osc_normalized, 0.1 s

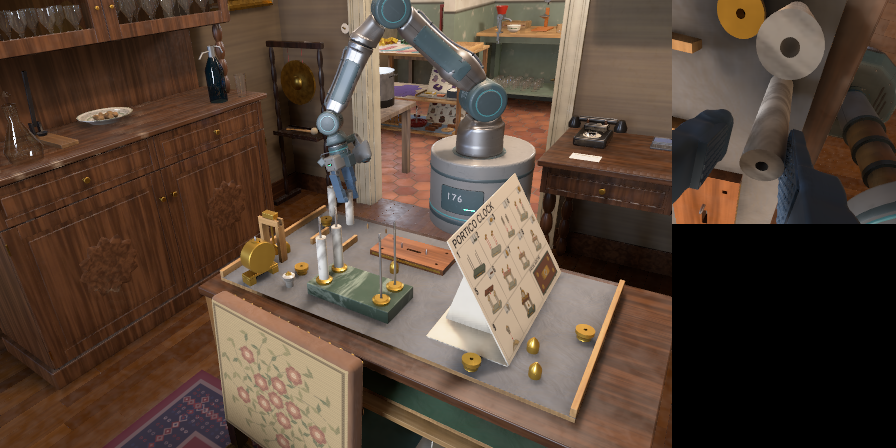R 350 -302 112, 1 30 -95, -100 7 1, 39. Base. Camera 1615 580 796, -71 -54 -45, -58 81 -6

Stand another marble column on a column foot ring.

[0.001, -0.001, -0.003, -0.005, -0.010, -0.013, 1.00, 0.000, 0.000, 0.000]
